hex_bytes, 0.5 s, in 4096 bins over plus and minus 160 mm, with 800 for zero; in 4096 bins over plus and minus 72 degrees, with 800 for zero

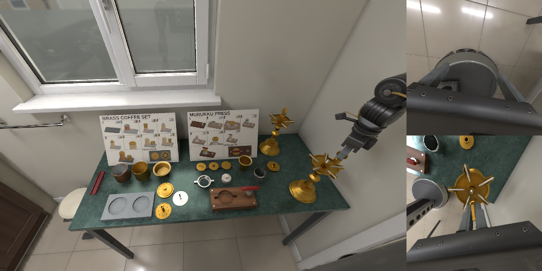R 541 501 413, 0 100 0, 78 0 62, 8. L -296 1100 -184, 0 99 11, 0 -11 99, 110. Base. Camera 1623, 0 69 72, 100 0 0

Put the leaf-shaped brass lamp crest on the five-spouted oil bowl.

9117EC883800800800FF9800800800800800800000800800800
